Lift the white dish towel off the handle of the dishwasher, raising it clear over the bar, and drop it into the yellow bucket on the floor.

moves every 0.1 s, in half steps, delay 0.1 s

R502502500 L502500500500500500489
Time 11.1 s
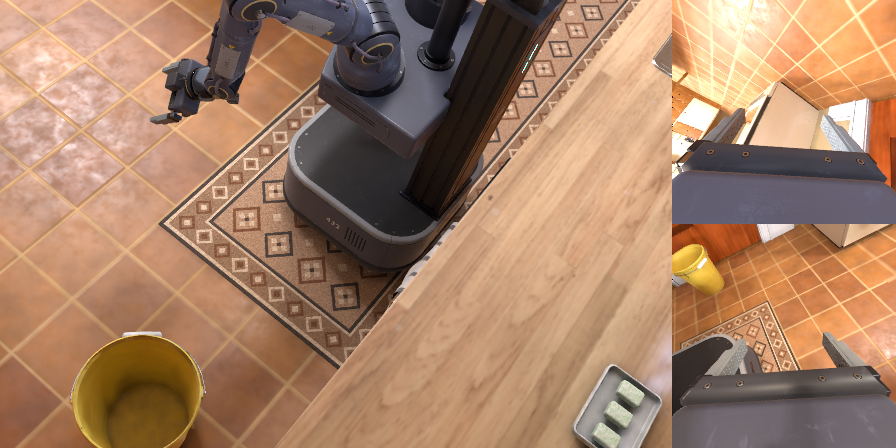C560 R503845607443567453447513584110e556733651 L432824503436571530487529405110e481708470

L507502495498500498500
L516502487495500497500
L534502474488500492500
L553504454481500485500
L567506442477500482500
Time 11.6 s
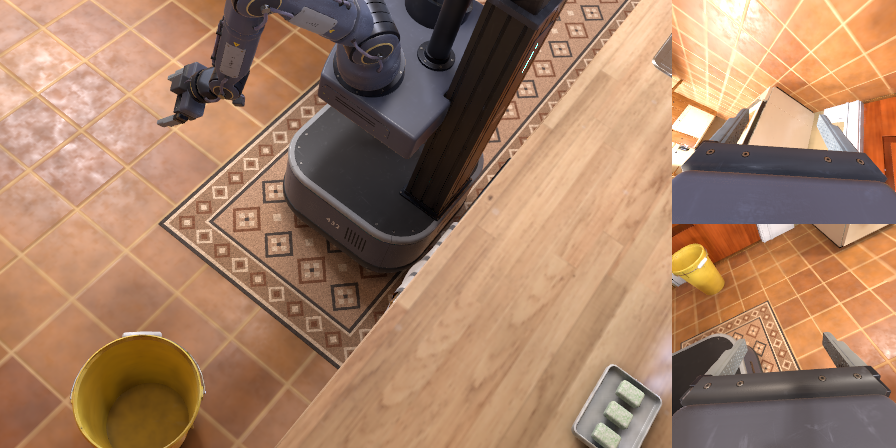C560 R503846607443568453447513584110e556733651 L439824497441577524489522403099e485703471

L578506432472502480500
L582506431470502479500
L582506431470500477500
L583504429472500476500
L585500427473502474500
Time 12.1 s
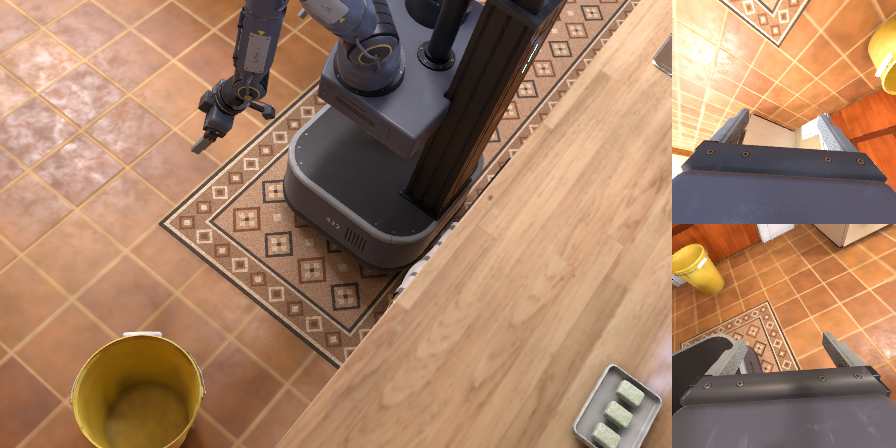C560 R503846607443567453447513584110e556733651 L461825479459591502490498401099e491695476

L591494426473504472500
L591490428475504472500
L591488430477504472500
L593484429478506469500
L594480431482506469500
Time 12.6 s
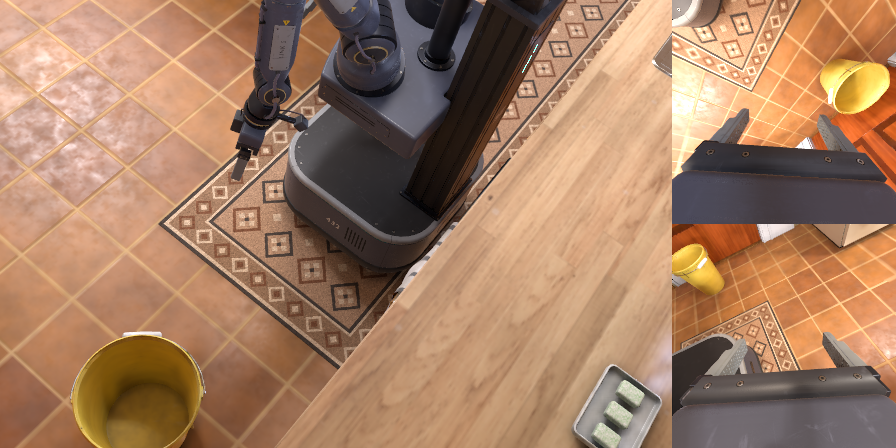C560 R503846607443567453447513584110e556733651 L485822460484597483482480404099e498689481

L590476432486506468500
L594472431486508466500
L592470433488508466500
L592468435490508467500
L590466436490508467500
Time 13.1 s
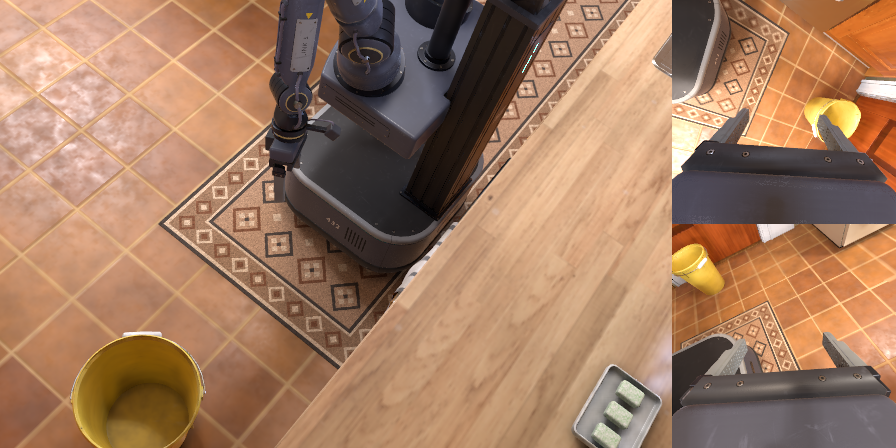C560 R503846607443567453447513584110e556733651 L510814443511596473469478408099e506684483

L590466436490508467500
L588464436490510467500
L590462436492510467500
L589462438493510469500
L591460438495510468500
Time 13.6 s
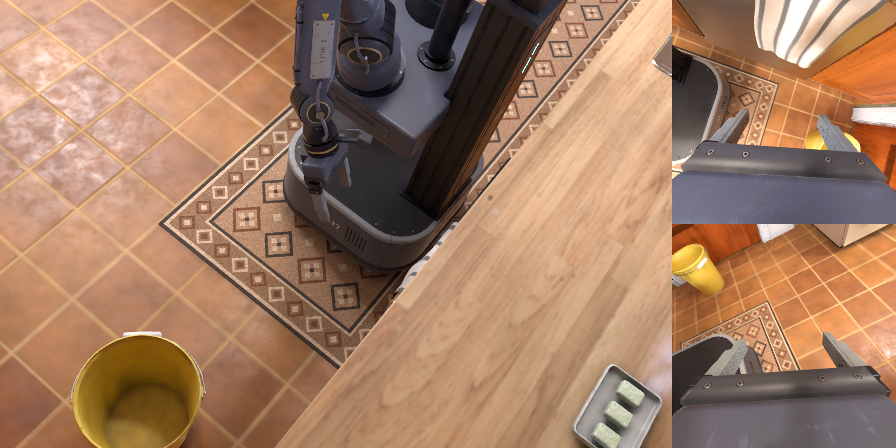C560 R503846607443567453447513584110e556733651 L534803427536587465455483412099e508683483

L591458440495510468500
L589458440495510468500
L589458438495512468500
L585460441495512470500
L576462446495510472500
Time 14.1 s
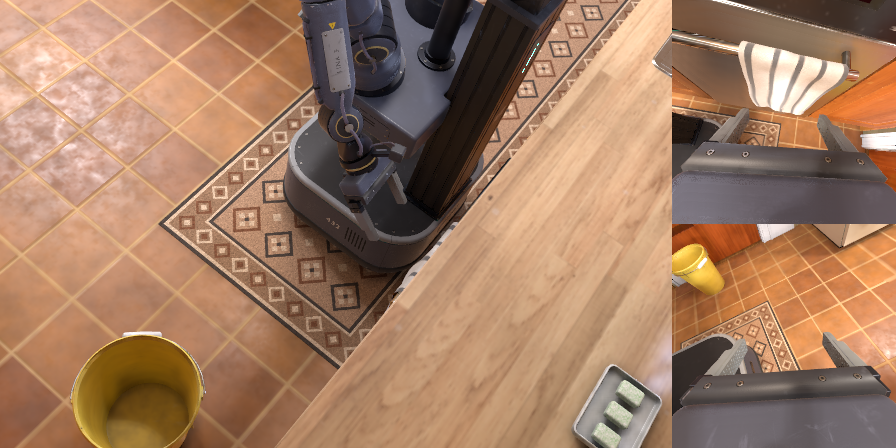C560 R503846607443567453447513584110e556733651 L558791412554572458443495418099e501688478

L558470460496508478500
L540482471498506486500
L522492484
L509498492
L504500497500500498500
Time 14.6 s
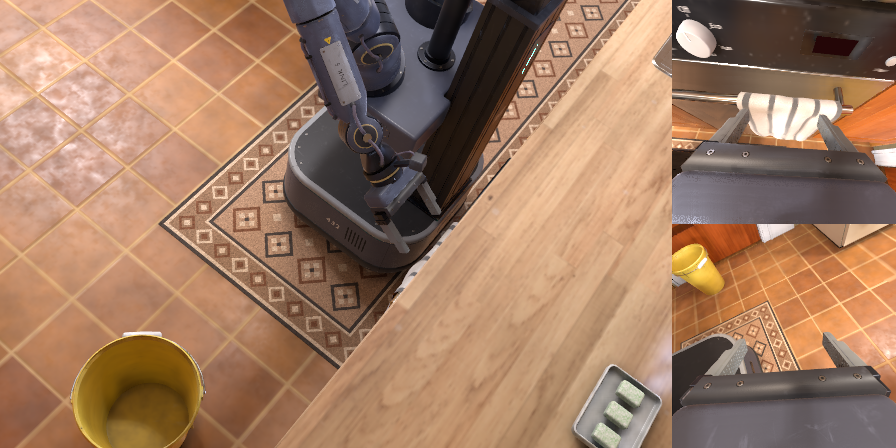C560 R503846607443567453447513584110e556733651 L568786406560566454439500420099e496693474

L502502500
hold
L504506497
L507512493
L511520484498500500500
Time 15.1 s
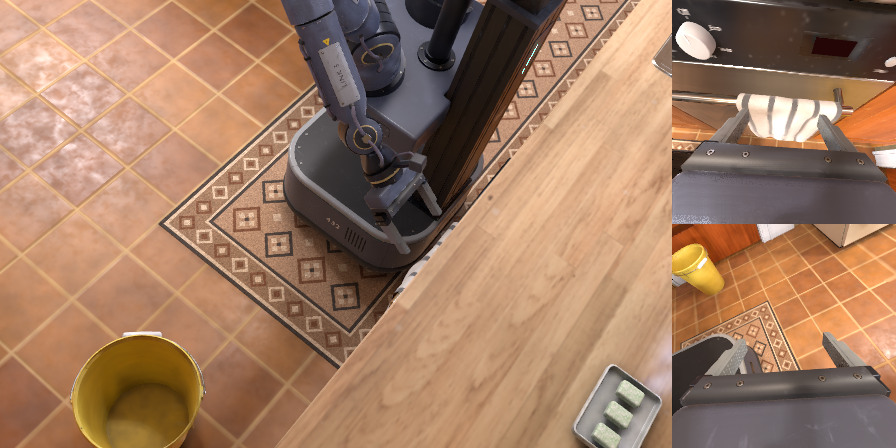C560 R503846607443567453447513584110e556733651 L568786405561565454440501420099e494695472

L514530475498502500500
L518532475
L517528479
L514522485
L512518488
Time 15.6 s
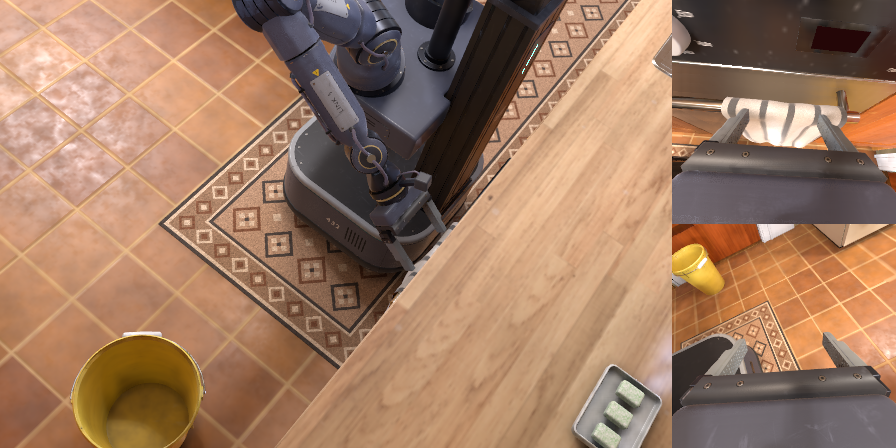C560 R503846607443568453447513584110e556733651 L572793399561564453439500421099e487707462

L512514490
L513514492
L509510494
hold
L508508497500500500490
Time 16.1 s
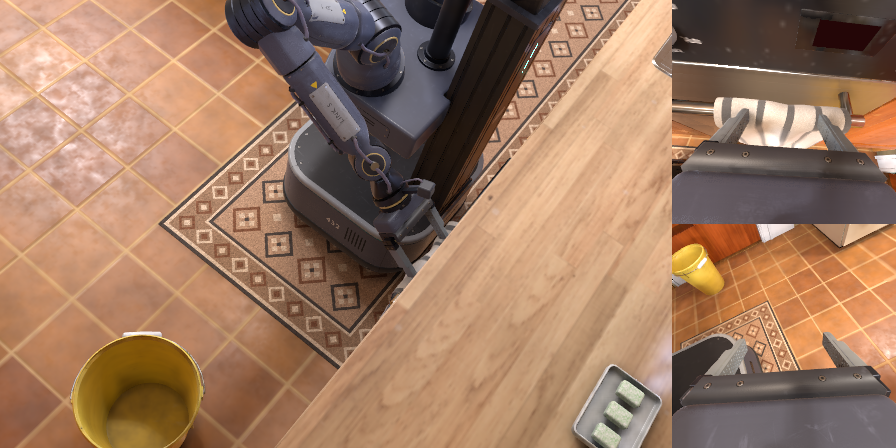C560 R503846607443567453447513584110e556733651 L573795398560564453439500421099e486711459

L508508497500500500490
L508508497500500500490
hold
L507508495500500502490
L507508495500500500490
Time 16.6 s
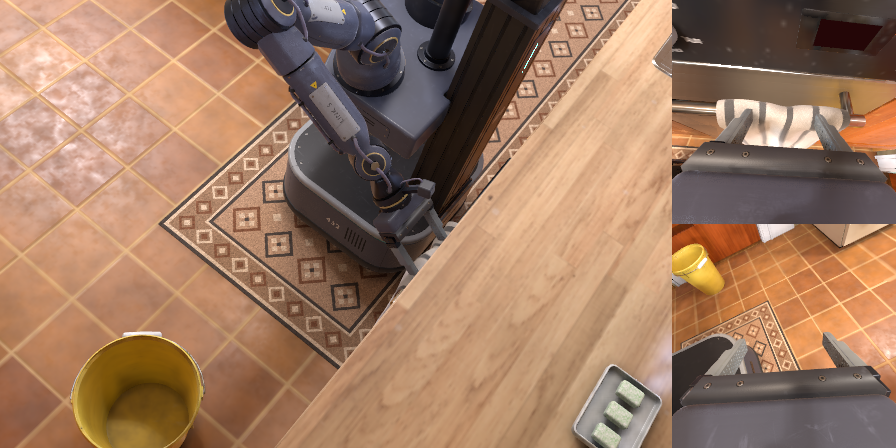C560 R503846607443567453447513584110e556733651 L573795398560565453439500421089e486711459

L507508495500500500490
L507508495500500500490
L507508495500500500490
L507508495500500500490
L507508495500500500490
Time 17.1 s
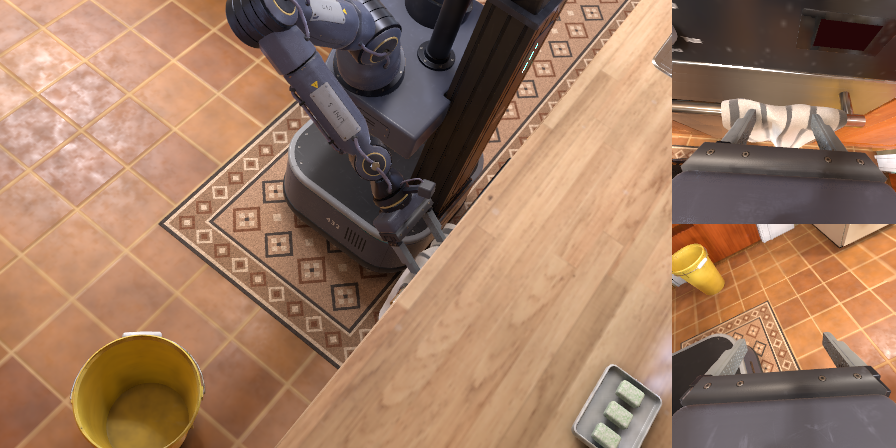C560 R503846607443567453447513584110e556733651 L573795398560565453439500421076e486711459

L507508495500500500490
L507508495500500500490
L507508495500500500490
L509506494500500500490
L509506494500500500490
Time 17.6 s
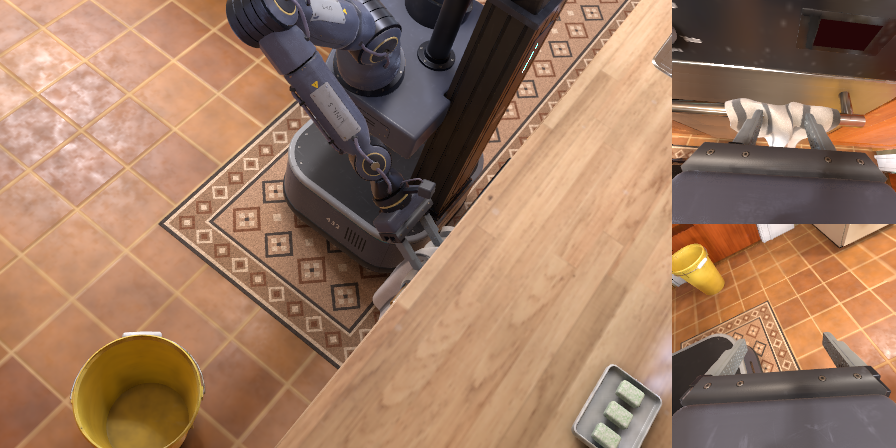C560 R503846607443567453447513584110e556733651 L573795398560565453439500421060e487710459

L507508495500500500490
hold
L507508495500500500490
L508508497500500500490
L508508497500500500490
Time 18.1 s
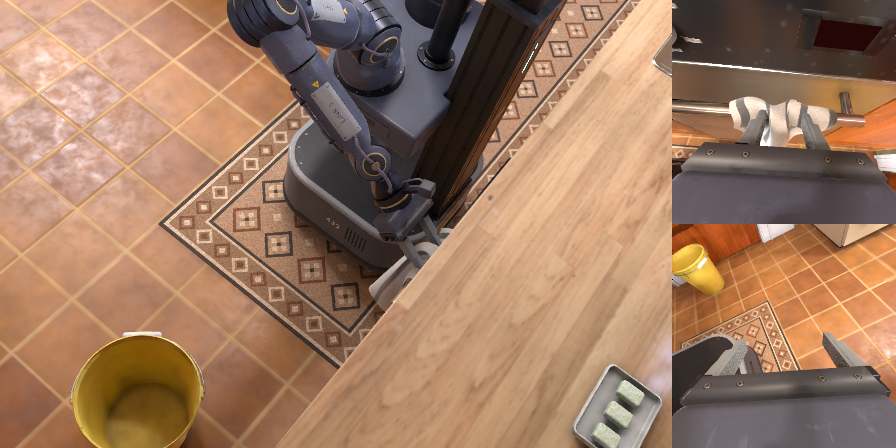C560 R503846607443567453447513584110e556733651 L573795398560565453439500421050e487710459

hold
L507508495500500500490
L507508495500500500490
L507508495500500500490
hold
